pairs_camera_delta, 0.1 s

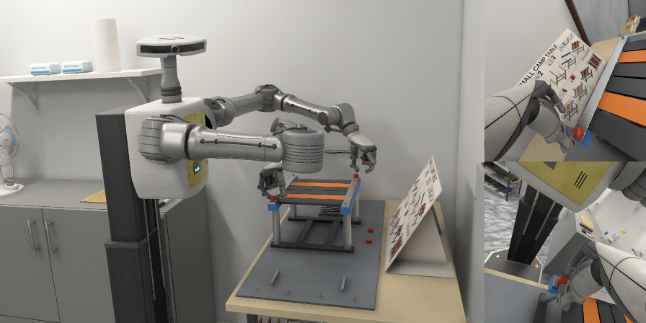R 103 122 1616, 6 97 23, -83 -8 55, 7, tips 17 34 122, 19 66 123, 7 48 68, -11 46 60. L 445 37 1808, 6 97 24, -63 -15 76, 17, tips 15 -27 126, 17 -73 123, 7 -47 80, -11 -43 71. Base. Camera 687, -6 -97 -23

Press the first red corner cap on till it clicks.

R: position x=-1 y=-9 z=-3 grip=+8 thumb thumb_x=-1 thumb_y=-7 thumb_z=+0 index index_x=-1 index_y=+8 index_z=+0 middle middle_x=+0 middle_y=-1 middle_z=+4 ring ring_x=+0 ring_y=-1 ring_z=+3 | L: position x=+17 y=+13 z=-5 rotation rx=+0.6 ry=+10.2 rz=+2.5 grip=-1 thumb thumb_x=+1 thumb_y=-1 thumb_z=-3 index index_x=+0 index_y=+0 index_z=+0 middle middle_x=+0 middle_y=+0 middle_z=+0 ring ring_x=+0 ring_y=+0 ring_z=+0 | base forward=+0 left=+0 turn_left=+0.0
